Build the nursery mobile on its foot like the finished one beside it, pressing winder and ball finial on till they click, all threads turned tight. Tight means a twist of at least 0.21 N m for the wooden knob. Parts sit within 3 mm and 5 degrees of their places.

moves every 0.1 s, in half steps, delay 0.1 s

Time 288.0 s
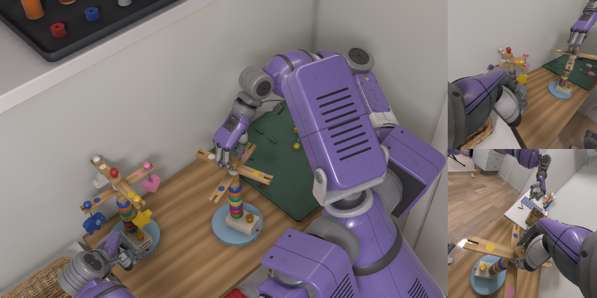C546 R490764490499600500422500438024t514527624i524566625m506567625r490540560e572730538 L432770421547587518535500406000t521456581i517452625m506456574r490460566e465746337

R500500500499602502500e516446488
R500500500499602502500r500501498
R500502500497606501500
R500502500497610501500e444440464
R500500500498612499500r500501499
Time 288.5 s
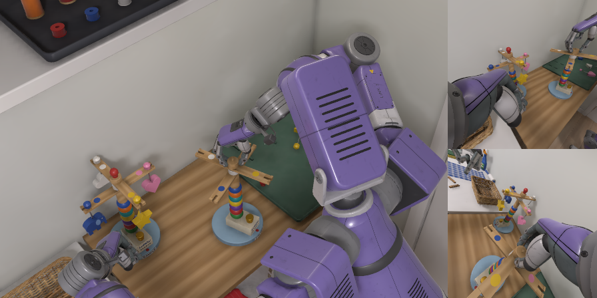C546 R490764490499600500404499526024t515527624i524566626m506567625r490541557e573717535 L432770421547587518535500406000t521456581i517452625m506456574r490460566e465746337

R500500500498610499500e418442443
R500502500500614500500
R500502500500614500500e414462433
R500502500500612500500
R502502501500612500500e435470429
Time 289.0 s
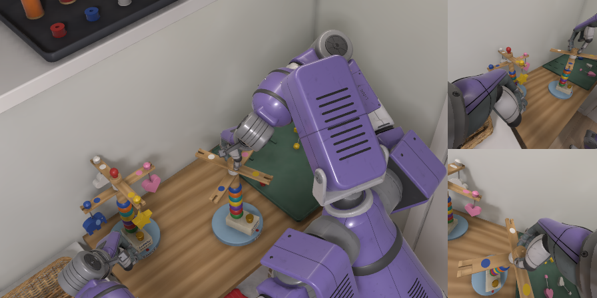C546 R490764490499600500471500596024t515526624i524566625m506566625r490542556e552703520 L432770421547587517535500406000t521456581i517452625m506456574r490460566e465746337

R502502501498610499500e449474433
R502502501498612499500e456482441
R502502501500612500500e460490447
R500500500500586500500i498492498m500495499r500501499
R500500500500544500500
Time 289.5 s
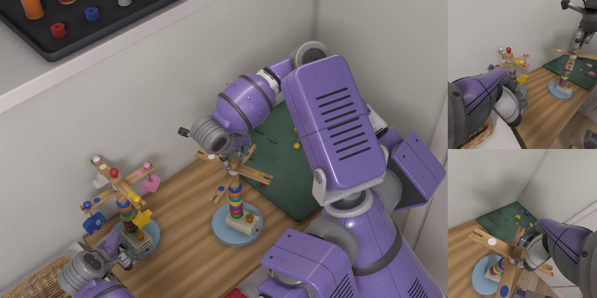C546 R490764490499600500565501576024t515526624i524566625m506566625r490542556e538698504 L432770421547587518535500406000t521456581i517452625m506456574r490460566e465746337

R502502501
hold
R502502501500500500500
hold
hold
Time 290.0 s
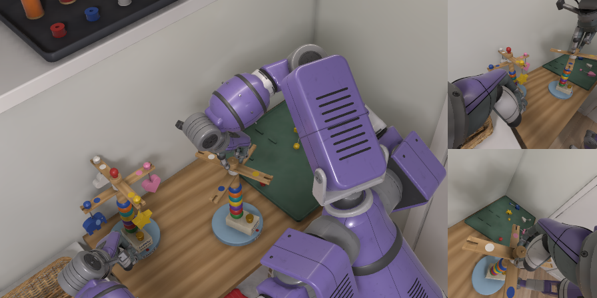C546 R490765490499600500573501568024t515526624i524566625m506566625r490543555e536699502 L432770421547587518535500406000t521456581i517452625m506456574r490460566e465745337

R502500501500494500500t501507499i499496499m500497499
R502500501500484500500t500501500i500501500m500499500
R502500501499448502500t500499500m500501500
R500500500502410501500t500499500i500502500m500502500e537482521
R500498500502392501500t500498500i500502500m500503500
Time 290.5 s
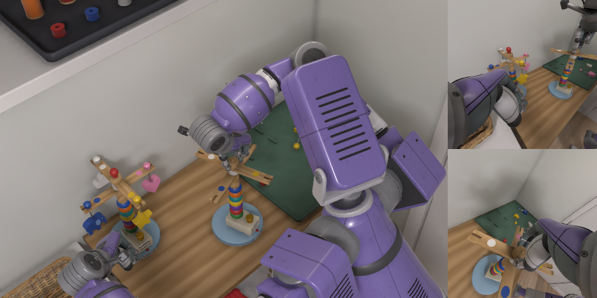C546 R490765490498600500553501585028t516524625i524567626m506566625r490543555e537698504 L432770421547587518535500406000t521456581i517452625m506456574r490460566e465745337

R500498500502388501500t500498500i500503500m500503500
R500500500500386500500t500497500i500503500m500504500e567500556
R500500500502386501500t500498500i500503500r500499503
R500500500502390501500r500499505
R500500500503388499500m500501500r500499506e585540573
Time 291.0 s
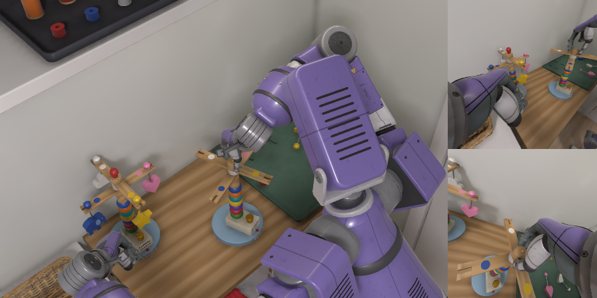C546 R490764490498600500465499594035t515521625i524571626m506571625r490543556e553697516 L432770421547587518535500406000t521456581i517452625m506456574r490460566e465745337

R501500503501388498500r500499505
R502500501500388500500r500499505e583564564
R499500502500390500500r500499504
R499500502500394500500r500499503
R499500502500400500500e532554527
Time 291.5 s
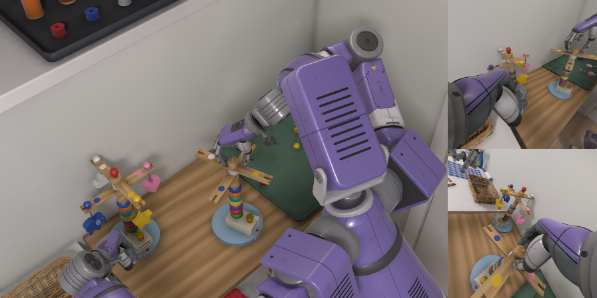C546 R490764490499600501400499509036t515521625i524572626m506572625r490541565e573711532 L432770421547587518535500406000t521456581i517452625m506456574r490460566e465745337

R497500501500404500500e506564525
R497498501500400500500e476584524
R499500502500398500500 Le499494497
R499502502500392500500
R498500499502388501500
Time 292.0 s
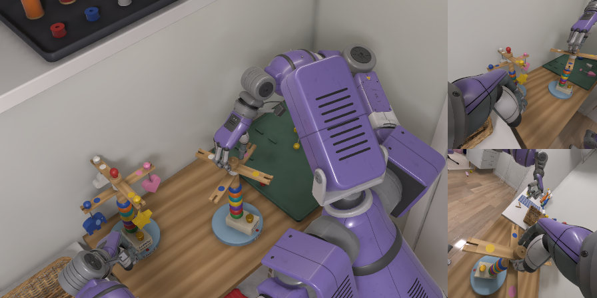C546 R490764490498600500431499427036t515521625i524572626m506572625r490540566e573728538 L432770421547587518535500406000t521456581i517452625m506456574r490460566e465746337

R498504499503388499500
R498500499503384499500
R500500500503406499500e419504466
R501500498503448499500
hold
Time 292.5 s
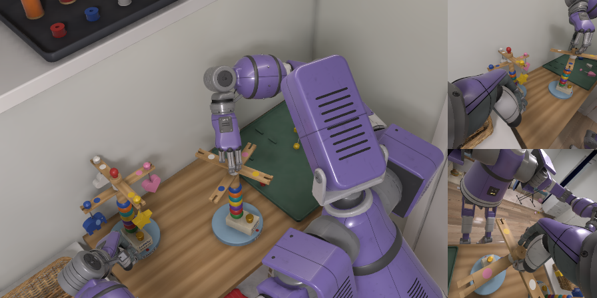C546 R489764490498600499516500401036t515521625i524572626m506572625r490540566e551735533 L432770421547587518535500406000t521456581i517452625m506456574r490460566e465745336

hold
hold
R498500499500502500500t500506500i500494500m500495500
R498498499
R499498502500504500500t499506500i500494500m500495500
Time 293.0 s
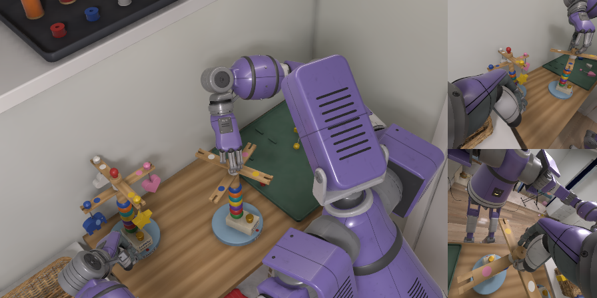C546 R490764490498600500518500402034t516522625i524571626m506571625r490540566e550735532 L432770421547587518535500406000t521456581i517452625m506456574r490460566e465745336

R500500500500506500500t499500500i500494500m500495500
R500500500500508500500t500504499i500497499m500498499
R500500500500518500500t501510497i499495498m500496498r500500498
R499500502500554500500t502517496i499494498m500495498r500500497
R499500502500590500500m500494498e578490531
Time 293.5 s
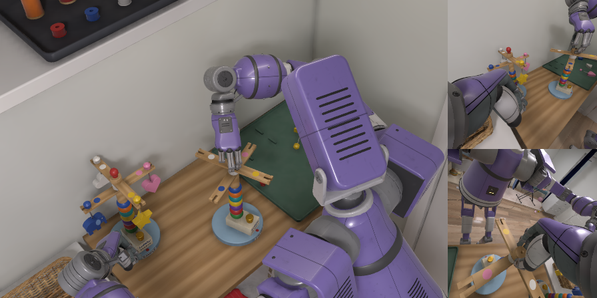C546 R490764490499600500510500401026t515525625i524566626m506567625r490540566e551735533 L432770421547587518535500406000t521456581i517452625m506456574r490460566e465745336

R500500500497606501500t501511498i499495499m499496499r500500497
R500500500497612501500t501511497i498493498m499495498r500500497e591470521
R500500500497608501500t502512497m500494498
R500500500497604501500t502514496i498492497m500493497r500500497
R500500500497604501500i499492498
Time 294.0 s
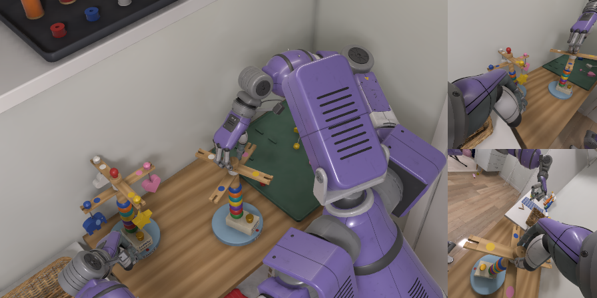C546 R490764490499600501428500430025t515526624i524566626m506567625r490540561e571729538 L432770421547587518535500406000t521456581i517452625m506456574r490460566e465745336

R500500500497600501500m500494498r500501497e515448487
R500500500497602501500
R500500500497606501500
R497500501497610501500t502513497m500493498r500501499
R497500501498610499500e426438454
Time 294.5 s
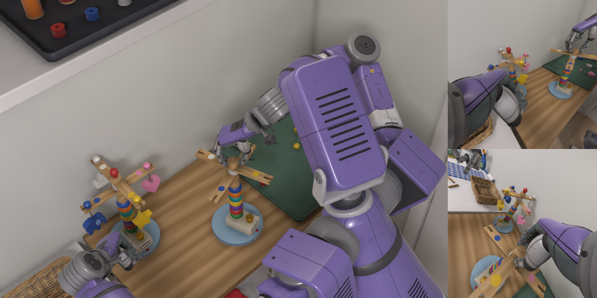C546 R490764490499600500401499517024t515527624i524566626m506567625r490541557e573716534 L432770421547587518535500406000t521456581i517452625m506456574r490460566e465745337

R497500501498612499500
R500502500500612500500r500501499e413450435
R500502500500612500500
R500500500498612499500e422476434
R500502500498610499500e435472429
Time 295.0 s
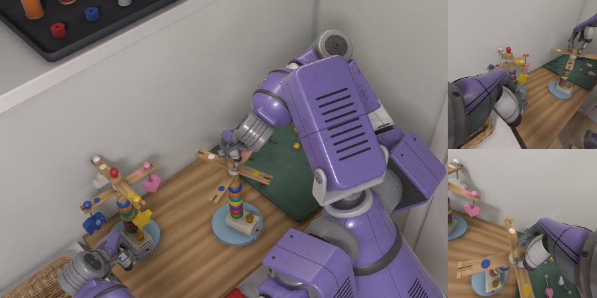C546 R489764490499600500462499593024t516526624i524566626m507566625r490543556e551703520 L432770421547587517535500406000t521456581i517452625m506456574r490460566e465745337

R500502500500612500500e445474432
R500502500500610500500e454484440
R500502500499610502500e462490448
R500500500500584500500
R500502500500542500500
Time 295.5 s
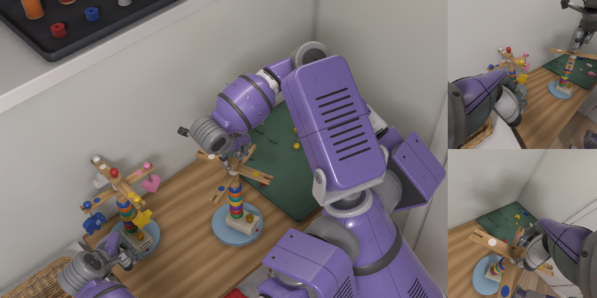C546 R489764490498600500565501576024t515526624i524566626m507566625r490543556e538698503 L432770421547587517535500406000t521456581i517452625m506456574r490460566e465745337

hold
hold
R500500500498496499500t502511497i498494498m500496498
R500500500498486499500t501504499i499498499m500498499
R502500501500448500500t500499500i500501500m500501500
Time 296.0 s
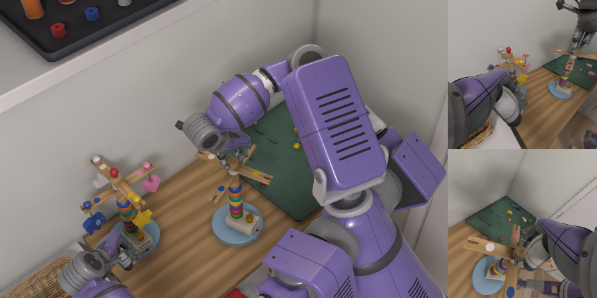C546 R489764490499600500572501569025t515526624i524566626m507567625r490543556e536699502 L432770421547587518535500406000t521456581i517452625m506456574r490460566e465745336

R502500501502408501500t500499500m500501500e537480521
R500500500502392501500t499498500i500502500m500502500
R500498500502386501500t499498500i500502500m500503500
R500498500502386501500t499496500i500504500m500504500e569502557
R500498500500388500500t500497500i500504500
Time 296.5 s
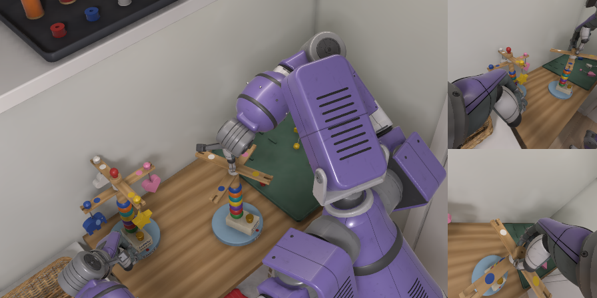C546 R489764490499600500494500600031t515523624i524569625m507570625r490543556e545696509 L432770421547587518535500406000t521456581i517452625m506456574r490460566e465745336

R500500500500386500500t500499500r500498505e576548585
R502498501502386501500r500499505
R501500503502386501500r500499506
R501500503502392501500r500499505
R499500502500434500500r500499505
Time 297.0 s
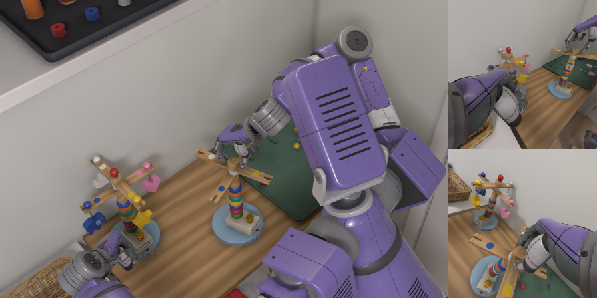C546 R490764490498600500411498546036t515521624i524572625m507572625r490541562e566707528 L432770421547587518535500406000t521456581i517452625m506456574r490460566e465745336

R499500502500474500500
R498500499
hold
hold
hold
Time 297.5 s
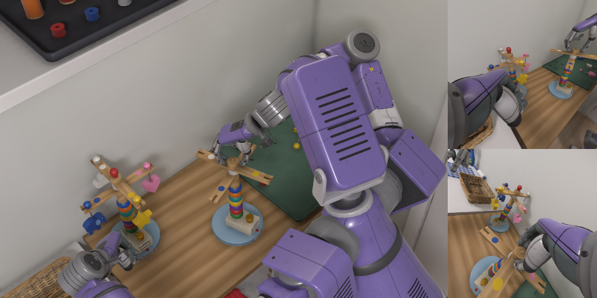C546 R489764490498600501404498526036t515521624i524572625m507572625r490540566e572713533 L432770421547587518535500406000t521456581i517452625m506456574r490460566e465745336

R500502500
hold
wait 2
R500502500500502500500t500505500i500494500m500495500 L513498519506500496500
L529498544514500493500
R501500498500504500500t500505500i500494500m500495500 L544496568522500490500
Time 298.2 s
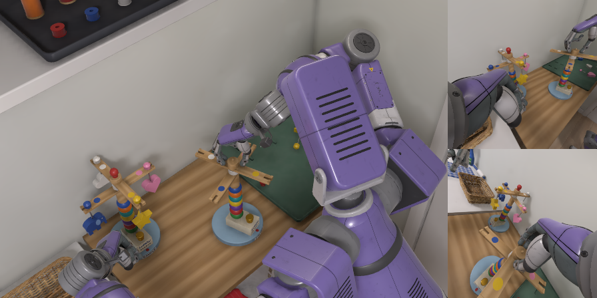C546 R489764490498600500404498527034t515522624i524571626m507571625r490540566e572713533 L433770423548586519535501406000t521456581i517452625m506456574r490460566e465745337

R500500500500506500500t500499500i499494500m500495500e500488496 L552494580526502490500
R500500500500508500500t500503499i499498499m500499499 L557494587529502489500
R500500500498518499500t501509498i499496499m500497499r500500498 L559494588530504487500
R503500499498554499500t502515497i499494498m499495498r500500497 L559494588530504487500
R500500500498590499500t502514497i499493498m499493498e434452453 L560494591530504487500
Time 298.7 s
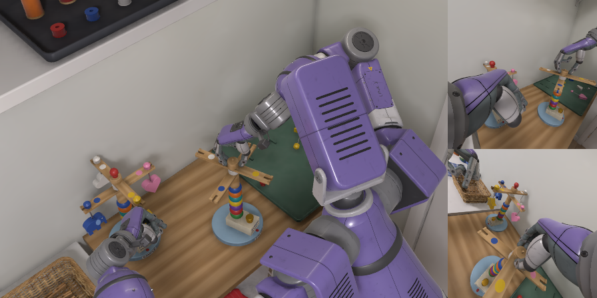C546 R489764489499600500406499534026t514525624i524566626m507568625r490540565e570711532 L447768444556575536534519408000t521456581i517452625m506456574r490460566e463748340

R500500500500606500500t501508498i499494498m500495498r500500497 L554494590528506486500e472524542
R500500500500612500500t501509498i499494498m500495498r500500497 L551494591527506488500e469530554
R499500502500614500500t501511497i499493498 L549492596528506491500e467534564
R500500500500612500500t502513497m500494498r500500497 L545492599526508490500e467542573
R502500501500610500500 L534488596524508491500e471546584
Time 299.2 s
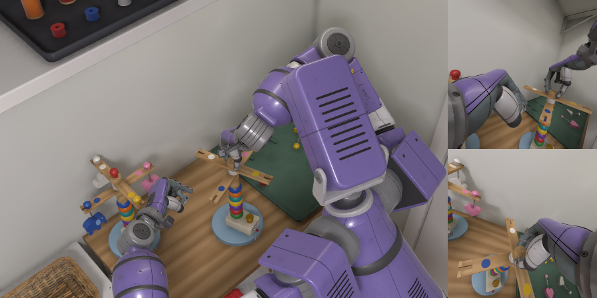C546 R489765490499600500471500596025t515526624i524566625m506567625r490541561e550700516 L462766468566557549532538413000t521456581i517452625m506456574r490460566e455755352

R502500501498614499500r500501497e443496446 L527488596521506492500e480554589
R502500501498610499500i498493498e457490445 L519492579514504493500e488546576
R500500500500602500500 L518496563510502498500
R500500500500566500500r500501499 L512498536
R502500501500526500500
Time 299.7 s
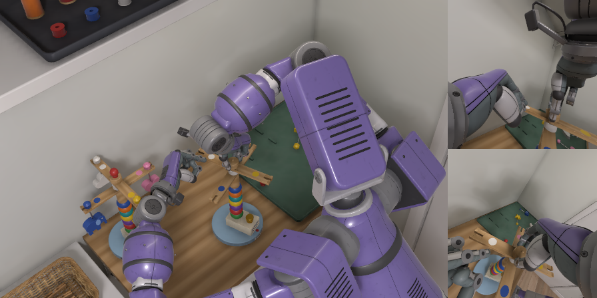C546 R489765490499600500565501576025t515526624i524566625m506566625r490541557e537698503 L469763491572544553530549418000t521456581i517452625m506456574r490460566e450767373

R503500499t501511497i499494499m500496498r500501499 L500500500
Rt502510498i499496499m500497499 L499500497501500498500
Rt501511497i499494499m500496499
Rt502513497m500495498
Rt501510498i499495499m500496499 L504500502
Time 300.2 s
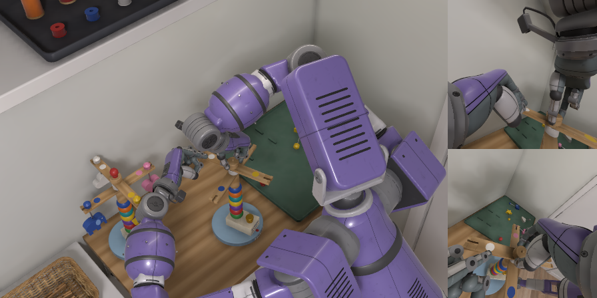C546 R489765490499600500573501568025t515526624i524566625m506567625r490543556e535699502 L470763492572543554531550419000t521456581i517452625m506456574r490460566e450767375

R502500501499494502500t500503499i500498499m500499499 L514506513
R502500501499484502500t500499500i500501500m500501500 L525510522
R502500501500450500500t500499500i500502500m500502500e519486506 L523510521
R500498500502416501500t500499500i500502500m500503500 L517508512
R501498498502398501500t500498500i500503500m500503500 L509510504
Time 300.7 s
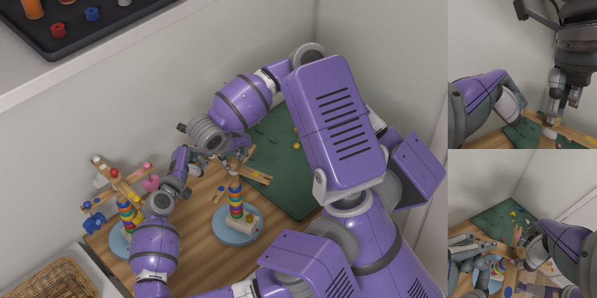C546 R490765490498600500561501579028t515524624i524567625m506568625r490543556e537698503 L474765496572543554531550419000t521456581i517452625m506456574r490460566e450768378

R500498500502394501500t500497500i500503500m500503500 L504514502
R500500500502392501500i500503500r500500501e560498551 L502514501
R500500500501396498500t500499500r500499504 L500510500
R500498500501394498500r500499505
R500500500500394500500i499501500r500499505e579534568 L500504500
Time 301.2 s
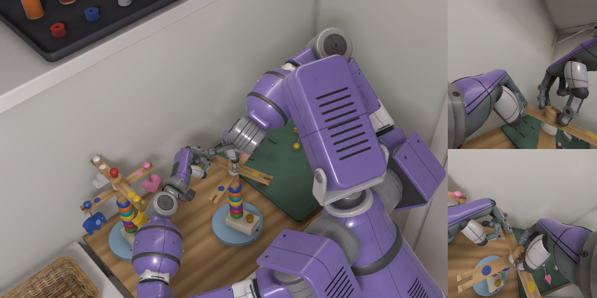C546 R489764490498600500480499598035t515521624i524571625m506571625r490543556e551697515 L475767496572543554531550419000t521456581i517452625m506456574r490460566e450770378

R502500501502396501500m500501500r500499505
R502500501502394501500r500499505
R499500502500394500500e576562556 Li500501500
R499500502500402500500
R499500502499436502500 Li500502499
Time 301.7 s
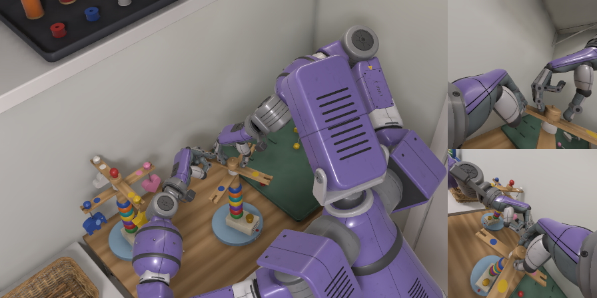C546 R490764489499600501408499540036t515521624i523572625m506572625r490541565e571709531 L475767496572543554531550419000t521456581i517451625m506456574r490460566e450770378

hold
hold
hold
R499500502t500503500i500498500m500498500
R497502501501502498500t500505500i500495500m500496500 L500504500
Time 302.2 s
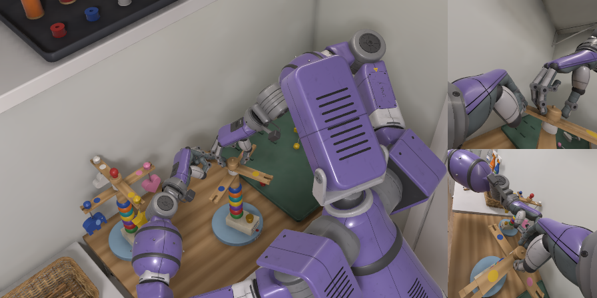C546 R490764489498600500400498503036t515521624i523572625m506572625r490541566e576714534 L475767496572543554531550419000t521456581i517454624m506456574r490460566e450770378

R497502501501504498500t500505500
R498500499500506500500t500504500i500495500m500496500
R500500500500510500500t500499500i500495500m500496500 L500504500499500502500
R500500500500518500500i500498500m500496501 L501504498
R500500500498550499500t501505499m500499500e477466479
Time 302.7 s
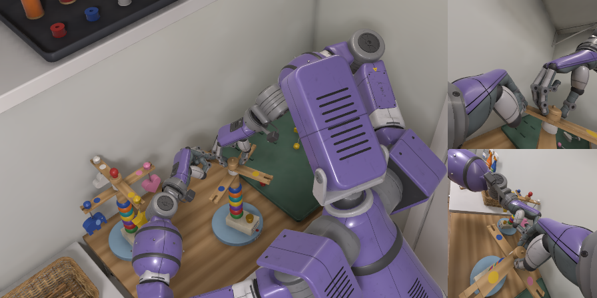C546 R489764490498600500400498506028t515525625i523567626m506568625r490541566e575714534 L475767496572543554531550419000t521457581i517454624m506456574r490460566e450770378

R500502500498582499500t502514497i499495498m500497498r500500498 Li500499500
R500500500500600500500t502521494i499491497m499493496r500500497 L499504497
R498498499500604500500t503521494i499490497m499491496e422442439 Li500499500
R498498499500608500500i498490497r500500497
R497498501500606500500i498490497r500500497e420460429 Li500498500
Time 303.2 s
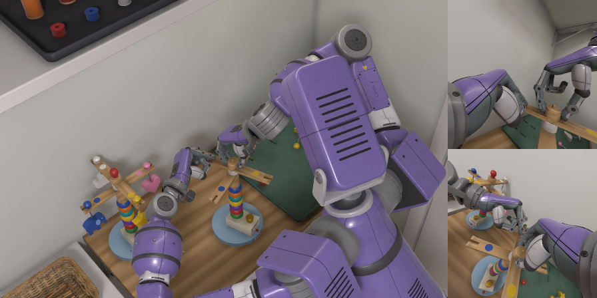C546 R490765490499600500428500569024t513527624i524566625m506566624r490541563e562702524 L475768496572544554530550419000t521457581i518454624m506456574r490460566e450770378

R497500501499606502500
R499498502499606502500r500500497
R499500502498606499500e439496444 Li499498500
R499500502498604499500
R500498500498606499500t506520495r500501498 Li499497500
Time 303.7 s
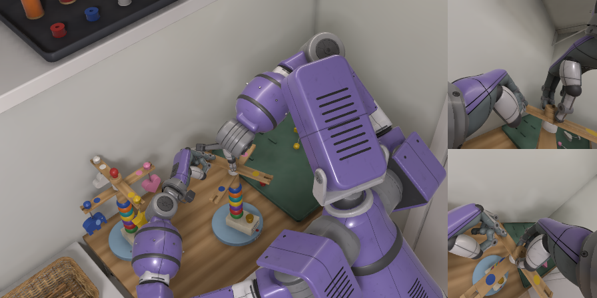C546 R489765490498600500515500599023t513527624i524566625m506566624r490541559e543697508 L475768496572544554530550419000t521457581i518453624m506456574r490460566e450770378

R500500500498600499500e462508468
R500500500498562499500
R500498500500524500500t506520494m500493498r500501499 Li499497500
hold
R499500502 Li499497500
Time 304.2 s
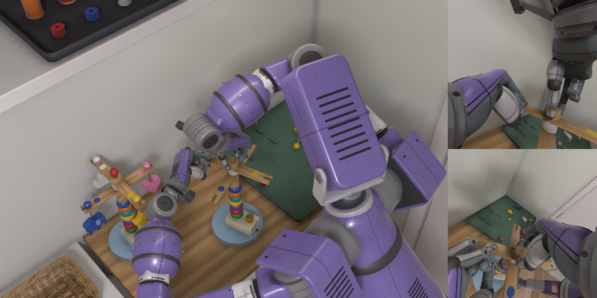C546 R489765489498600500573501569024t514527624i524566625m506566624r490542557e536698502 L475768496572544554530550419000t521457581i517452624m506456574r490460566e451770378

R499500502500498500500t504515496i498492498m500494498 Li499496501
R499498502500496500500t501505499i499497499m500498499
R499498502500486500500t500499500i500501500m500501500 Li499495501
R500500500500452500500t500499500i500501500m500501500e519486506
R500500500500416500500t500499500i500502500m500502500 Li499495501
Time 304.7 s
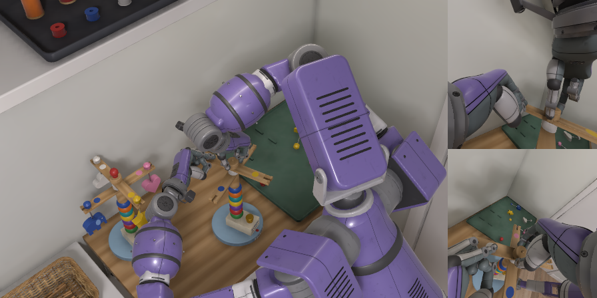C546 R489765490499600500570501572026t513526624i524567625m506567625r490542556e536698502 L475768496572544554530550419000t521456581i517452625m506456574r490460566e451770378

R500498500502398501500t500498500i500502500m500502500
R500498500502396501500t500496500i500504500m500504500 Li499495501
R500500500502394501500m500503500e561496549 Li499495501
R500500500502394501500i500502500r500499503 Li499494501
R500500500503394499500t501499500r500499505e566540578
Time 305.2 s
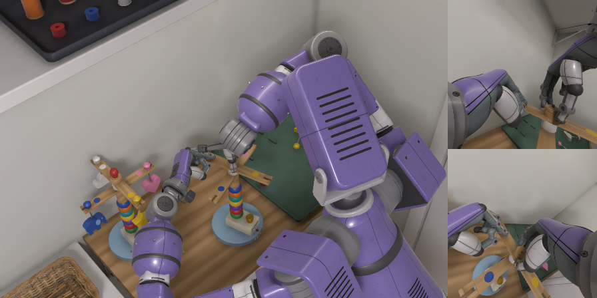C546 R489765490498600500490500600034t514522625i524571625m506571625r490542556e548695511 L475768496572544554530550419000t521456581i517451625m506456574r490460566e451770378

R499500502501396498500t501500500r500498506
R498500504500394500500m501501500r500499506
R501498503500396500500e582552561
R502500501502394501500r500500503
R500500500502400501500
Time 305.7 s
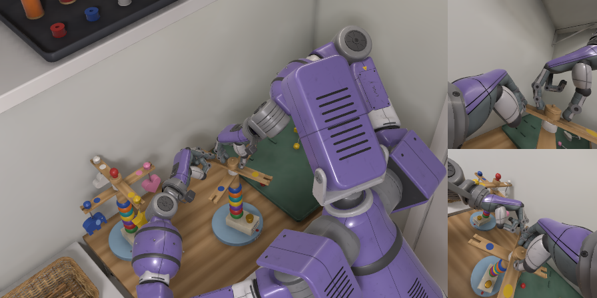C546 R489764490499600500413499549036t514521624i524572625m506572625r490540564e567708529 L475768496572544554530550419000t521456581i517450625m506456574r490460566e450770378

R498502504500438500500 Li499495501
R497500503
R498500499498496499500
hold
hold
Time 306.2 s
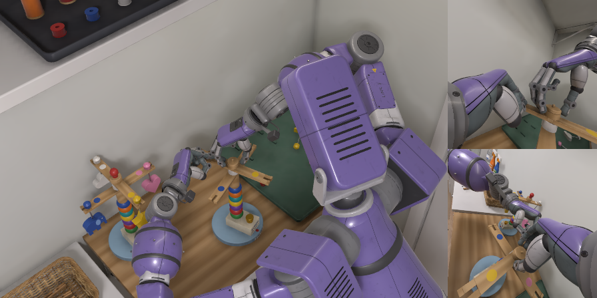C546 R489764489498600500400498503036t514521624i524572625m507572625r490540566e575716535 L475768496572544554530550419000t521456581i517449625m506456574r490460566e451770378

R499502502500502500500t501504500i500498500m500498500 L500504500
Rt501506500i500495500m500496500 L500506500
R500502500500504500500
R500500500500506500500t500500499i500495500m500496500
R499500502500508500500t500499500i500495500m500496500
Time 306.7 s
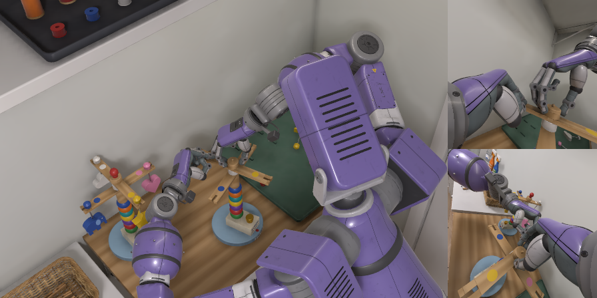C546 R489764490498600500400498504028t515525625i524568625m507569625r490540566e575716535 L475768496572544554530550419000t521456581i517449625m506456574r490460566e451770377

R499500502500518500500i499500500m500496500e494486493
R500502500498550499500t500501500i499499500m499500500 L498506499i499497500
R500502500498584499500t501513497i499494498m499496498r500500499e450448465 Li499497500
R498502499498602499500t502523493i499488496m499491496r500500497 Li499497500
R498500499500604500500t503530489i498483494m500486494e421444441 L498506499
